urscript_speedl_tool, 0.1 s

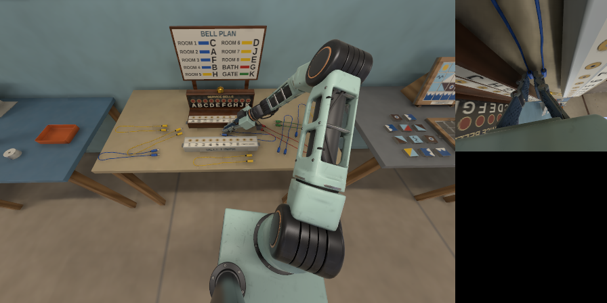R -2 660 587, -67 73 17, -12 11 -99, 13. Base. Camera 687, 0 84 55, 100 0 0

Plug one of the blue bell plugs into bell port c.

speedl(in_tool([-0.034, -0.006, -0.036, 0.00, 0.00, 0.00]), a=5)
rq_move(255)
set_base([0.000, 0.000, 0.00])
